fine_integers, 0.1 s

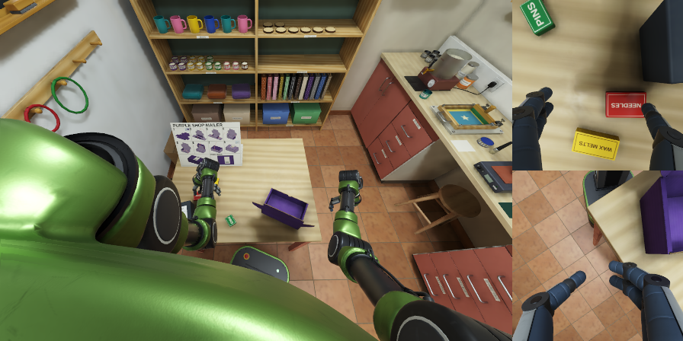R 516 -270 913, -26 11 -96, 10 99 9, 32, tips 0 -25 145, 12 24 147, -12 24 147. L 347 440 878, -17 -12 -98, -41 91 -4, 126, tips 0 73 145, 12 -72 147, -12 -71 147. Base. Camera 96 25 1812, 46 19 -86, 38 -93 0
51568,-27031,91348,-1278,-28710,-1471,3228,0,-2533,14517,1151,2424,14696,-1151,2385,14673,34698,43957,87803,6180,-28845,1153,12610,0,7288,14531,1151,-7165,14657,-1151,-7147,14654,0,0,0

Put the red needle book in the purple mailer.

51563,-27134,91361,-1261,-28752,-1406,3191,0,-2539,14513,1151,2415,14702,-1151,2383,14679,33066,49597,87121,6900,-28906,647,12610,0,7222,14514,1151,-7196,14647,-1151,-7141,14660,-3,19,0
